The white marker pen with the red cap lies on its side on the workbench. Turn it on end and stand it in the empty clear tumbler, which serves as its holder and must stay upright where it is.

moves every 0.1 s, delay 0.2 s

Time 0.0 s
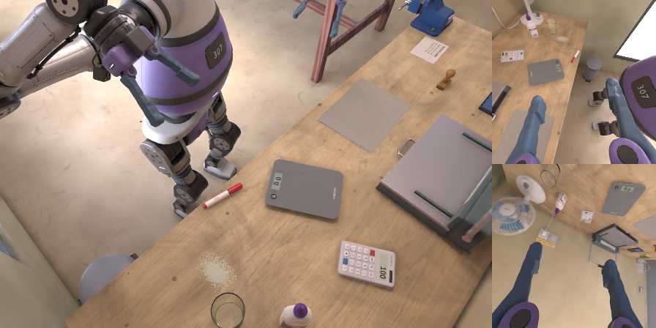C556 R473611359565566462545506589100e373622376 L549642459455564438411473537100e565657555

hold
R499508500500499500500
R497520500500498500500
R495533500500495499500
R495543501500490499500
R495548502501486499500
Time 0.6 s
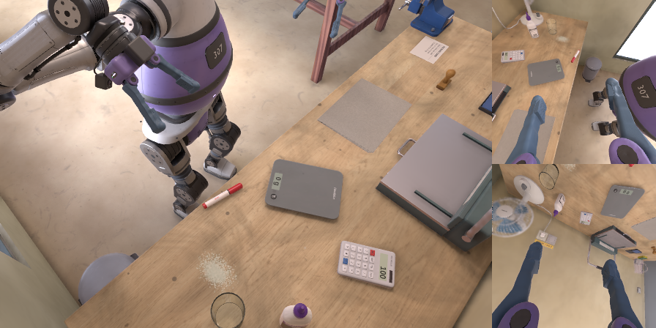C556 R472617359566566464543506590100e369622379 L549642459455564438411473537100e565657555

R495549501501484499500
R495549501501483499500
R495549502501483499492
R496549503501483500500
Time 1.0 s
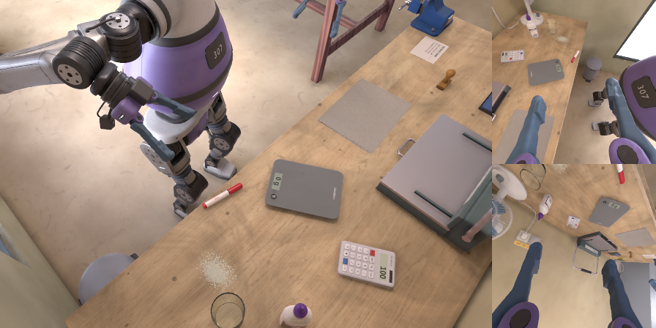C556 R470638359573565480523505597100e357626392 L549642459455564438411473537100e565657555

R497549503501483500484e498514501
R497549503501483500500e502515496
R497549503501483500492e504513493
R497549504501482500500e506510489
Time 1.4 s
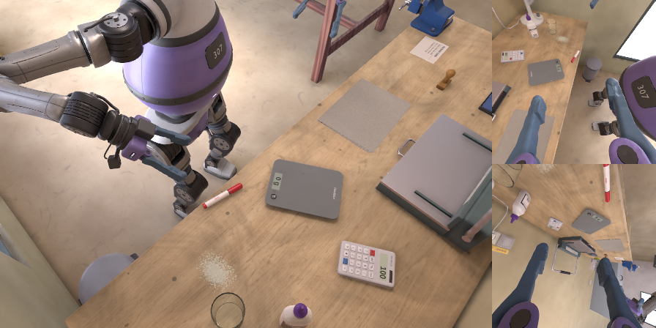C556 R469659361577564500497503600083e354631395 L549642459455564438411473537100e565657555

R498549505501482501491e510510486 Le500501500
R500548505501483501500e513509483
R501549505501483500491
R502549506500483500500
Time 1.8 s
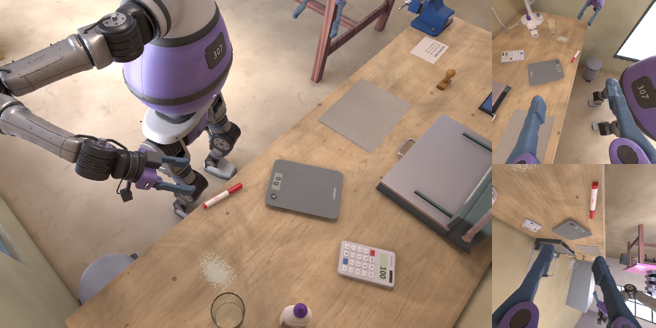C556 R468681362574563522470501596066e357637391 L549642459455564438411473537100e565657555

R503548507500485500492
R505546507500489501500
R508543507500494501497
R508534507500497500500
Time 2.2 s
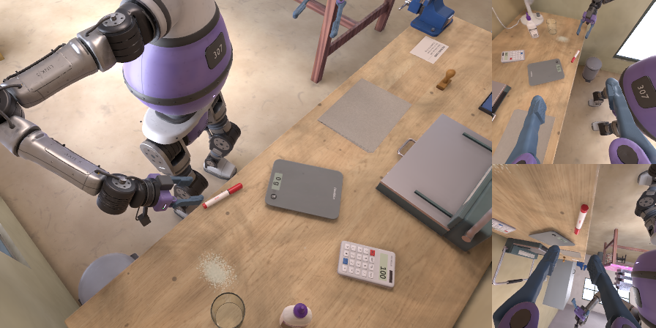C556 R469702365567562540449500586049e365639381 L549642459455564438411473537100e565657555

R506522505
R504512503
R502506502
hold
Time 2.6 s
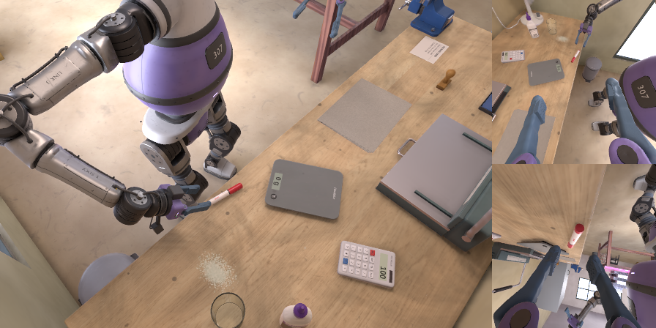C556 R472715368565562543445500583046e374639374 L549642459455564438411473537100e565657555

R501500500
hold
hold
R500501500
R503505502
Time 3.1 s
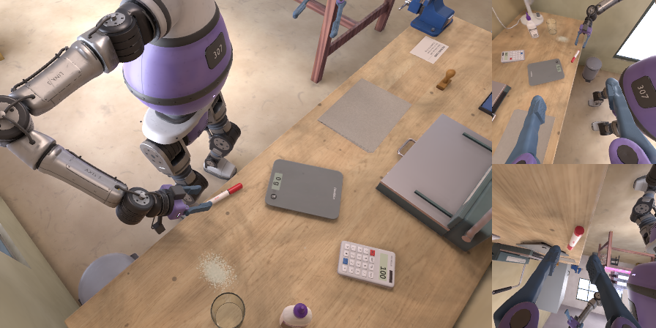C556 R473716368565563543445500584046e375639373 L549642459455564438411473537100e565657555

R507510504e511496491
R510517506e519495487
R511522507
R509518506
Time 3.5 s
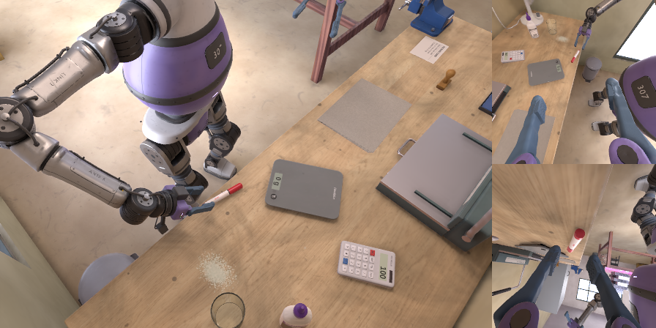C556 R475720369565563543445500584046e377639371 L549642459455564438411473537100e565657555

R504512503
R501506501
R501503501
hold
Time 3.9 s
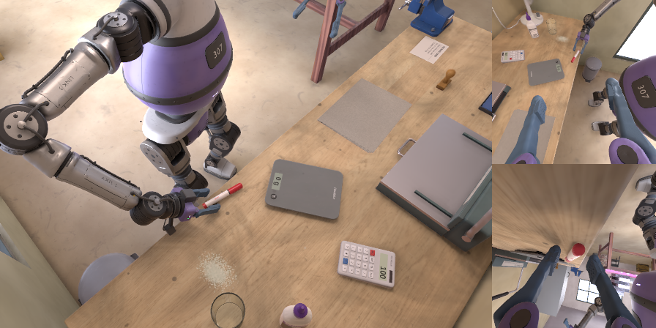C556 R478727371565563543445500584046e385638367 L549642459455564438411473537100e565657555

R500500500
R500499500500500500460
R500499500500500500460
R500500500500500500460
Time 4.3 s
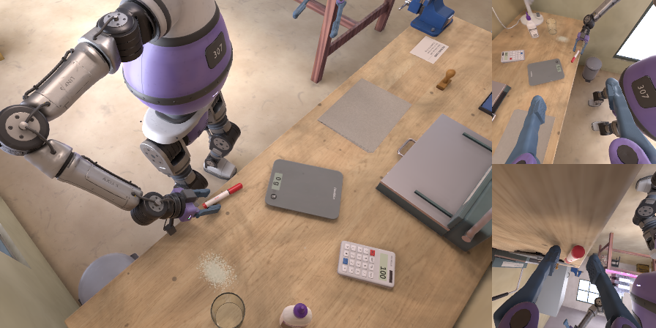C556 R478727372565563543445500584046e386639366 L549642459455564438411473537100e565657555

R500500500500500500473
hold
hold
hold
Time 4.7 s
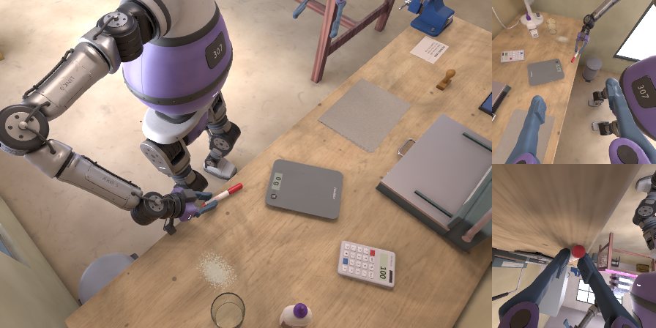C556 R478727372565563543445500584014e385639366 L549642459455564438411473537100e565657555

hold
R500490498
R500478495498500500500
R502469488493500497500
R503464482488500493500
R503468480485500492500
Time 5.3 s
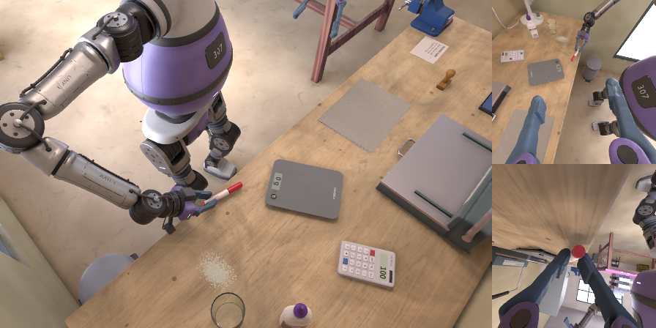C556 R478722370565563542445501584014e382638368 L549642459455564438411473537100e565657555

R503476482484500493500
R503480482482500494500
R503481482482499495500
R502481481482499496500
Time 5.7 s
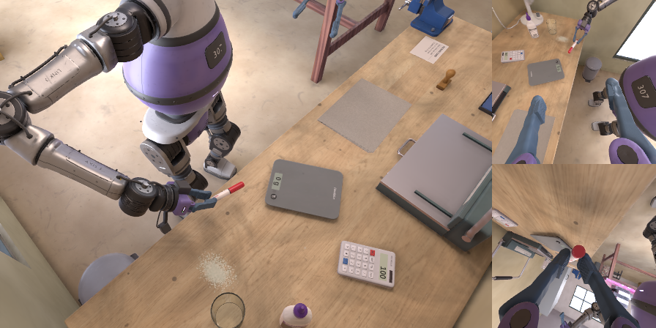C556 R479709362572564528446524581014e374637374 L549642459455564438411473537100e565657555

R502482481481500498500
R502483480481500499500
R503483480481499500500
R503483479482499501500
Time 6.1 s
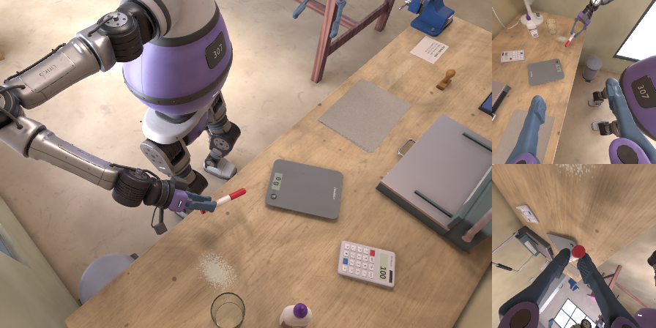C556 R480700354575565510448549570014e370635377 L549642459455564438411473537100e565657555

R502484479482499502500
R502484478481499504500
R502484477482499505500
R502485477482499506500
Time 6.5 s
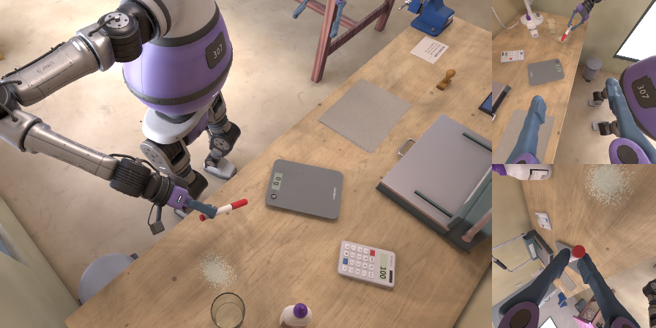C556 R481693345574567493446566552014e369633378 L549642459455564438411473537100e565657555

R502486477482499507500
R502486476483499508500
R502487475484499509500
R502488475485498511500
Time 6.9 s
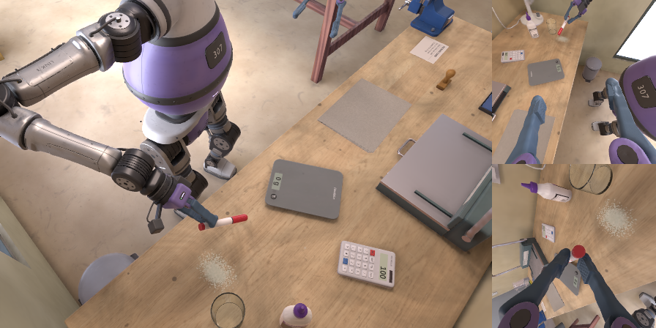C556 R482686335568569475438572532014e371632376 L549642459455564438411473537100e565657555

R502488475485498512500
R502488474486498512500
R502489474487498513500
R502490474488498514500
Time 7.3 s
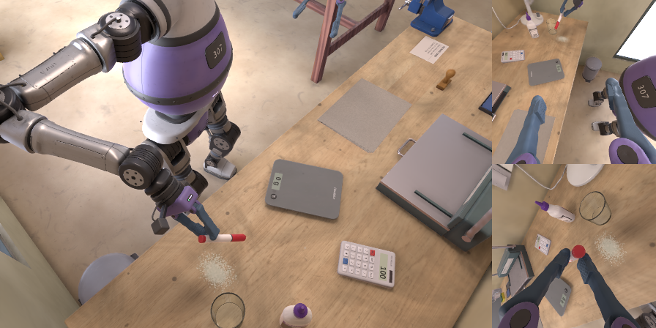C556 R483681324558572460426566513014e376633372 L549642459455564438411473537100e565657555

R502492473488497515500
R502493472489497516500
R502494471491497516500
R502496468493497516500
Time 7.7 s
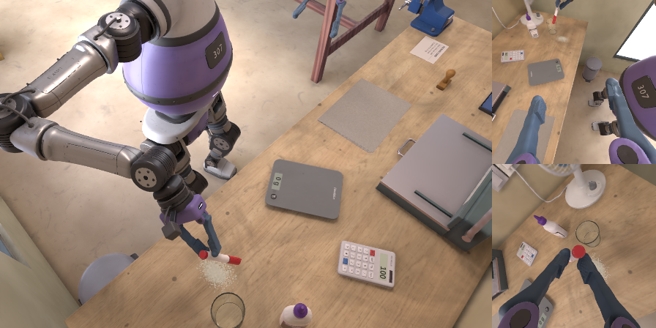C556 R484676312544574449414550499014e384634367 L549642459455564438411473537100e565657555

R503498466494497515500
R503501470496498510500
R502504478498500504500
R501504487499500501500
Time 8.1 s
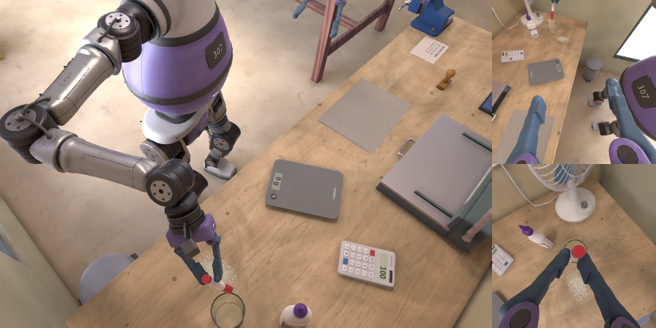C556 R485674298528577442404527489014e396637362 L549642459455564438411473537100e565657555

R501502495
R500501499
hold
R500500500
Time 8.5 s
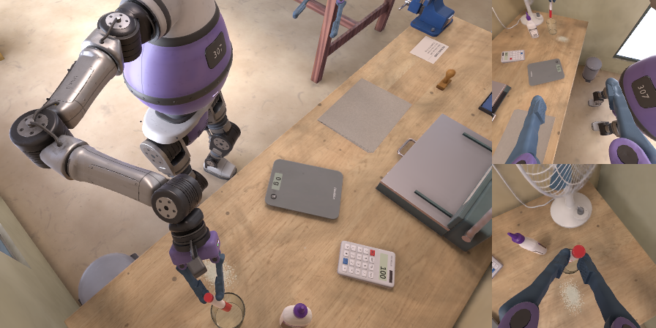C556 R486676291526577441403523488014e400637360 L549642459455564438411473537100e565657555

hold
R501502500499500501500
R503512501499499504500
R507525501498498508500
R511536501497497513500
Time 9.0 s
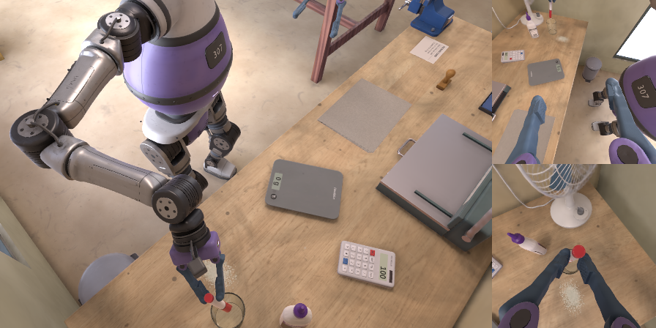C556 R486676291525576441403523488014e401638360 L549642459455564438411473537100e565657555

R512541502497497515500e528507494
R510537503498498511500
R506528502498499506500
R501521501499499503500
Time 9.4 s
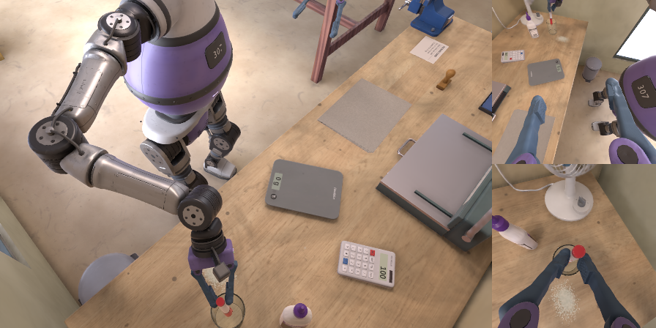C556 R490691292514578439401505484014e409641358 L549642459455564438411473537100e565657555

R500513500
R500507500
R500504500
hold
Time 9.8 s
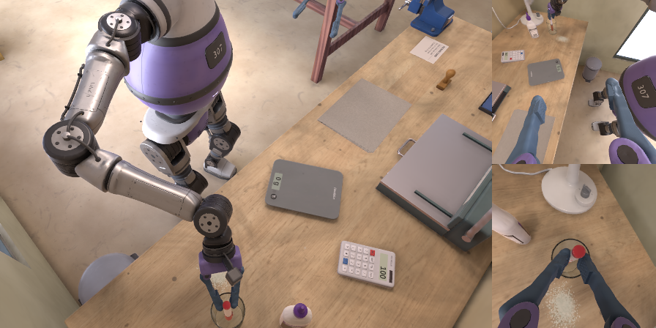C556 R491701292510577438402499483014e413643358 L549642459455564438411473537100e565657555

hold
hold
R500500500501500500528
hold
hold
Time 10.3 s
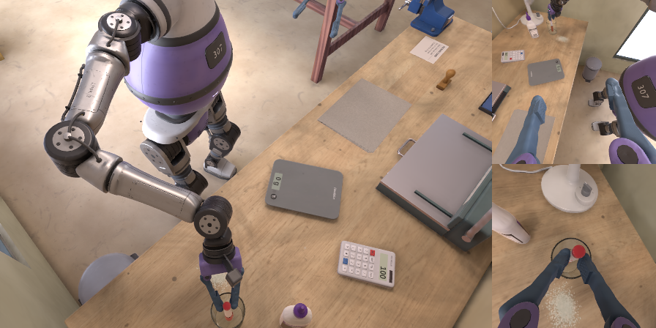C556 R491702292510578438402499483014e414643358 L549642459455564438411473537100e565657555

hold
hold
hold
hold
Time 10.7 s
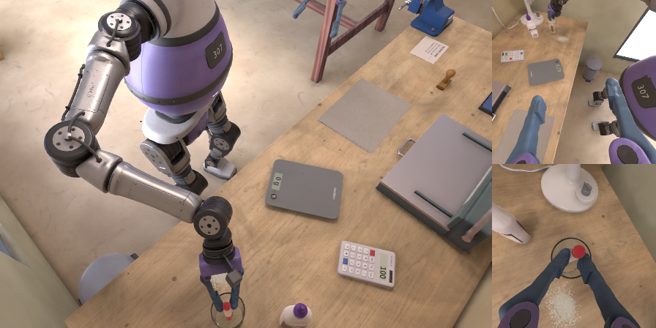C556 R491702292510578438402499483015e414643358 L549642459455564438411473537100e565657555

hold
R500495502499500500508
R499485505
R498475510500500500513
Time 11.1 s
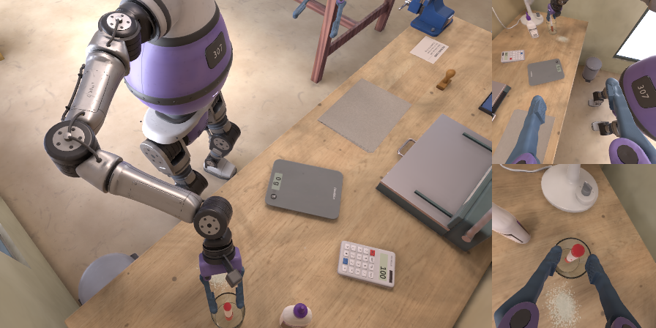C556 R491702292510578438402499483042e414643358 L549642459455564438411473537100e565657555

R497468517
R496466523500500500514
R495468527
R496474527501500500513
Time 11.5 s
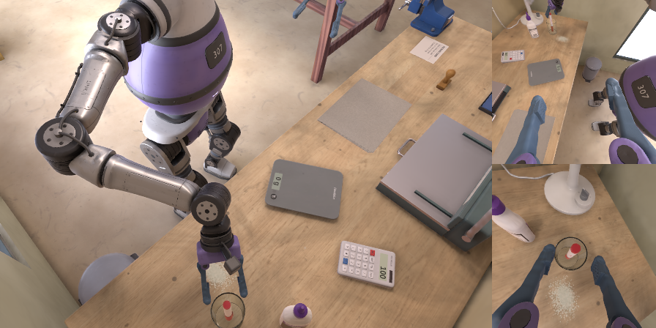C556 R491692297511578438402499482063e410641358 L549642459455564438411473537100e565657555

R497482522
R497490514
R499496506
hold
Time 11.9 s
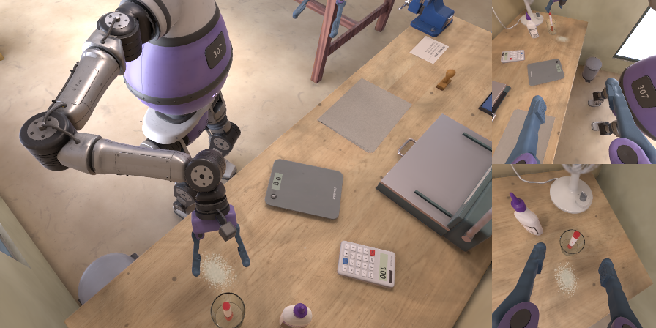C556 R489680308511578438402499482090e405638359 L549642459455564438411473537100e565657555

hold
hold
R500500500
hold
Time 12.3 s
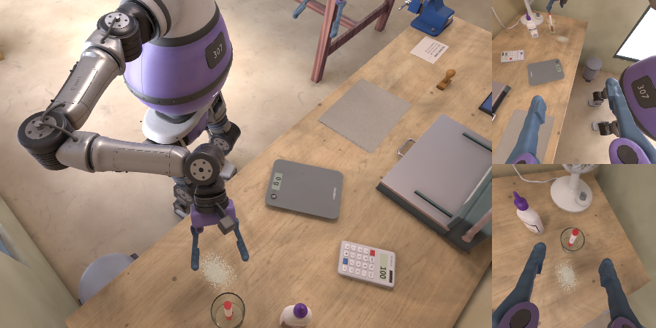C556 R489679309511578438402499482090e404638359 L549642459455564438411473537100e565657555

hold
hold
hold
hold
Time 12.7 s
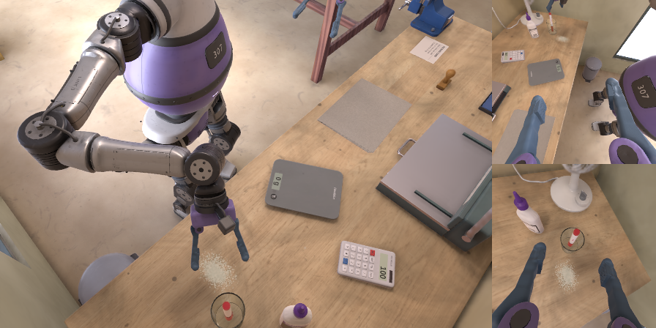C556 R489679309511578438402499482090e404638359 L549642459455564438411473537100e565657555

hold
hold
hold
hold
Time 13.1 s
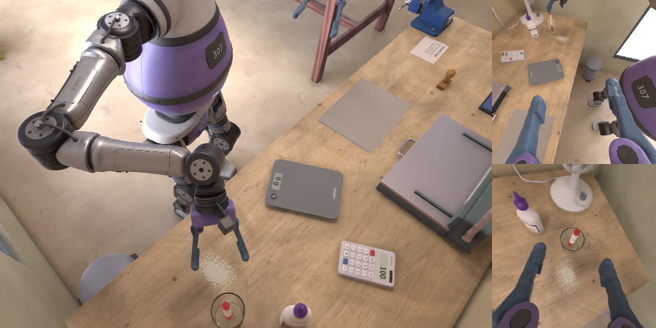C556 R489679309511578438402499482090e404638359 L549642459455564438411473537100e565657555

hold
hold
hold
hold
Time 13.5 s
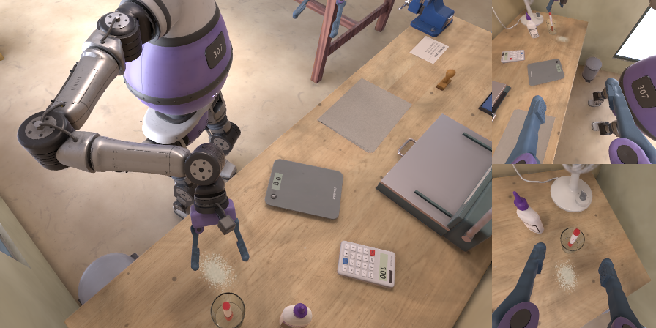C556 R489679309511578438402499482090e404638359 L549642459455564438411473537100e565657555

hold
hold
hold
hold
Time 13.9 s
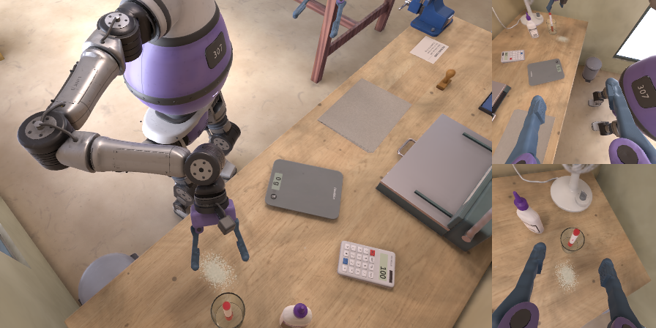C556 R489679309511578438402499482090e404638359 L549642459455564438411473537100e565657555

done
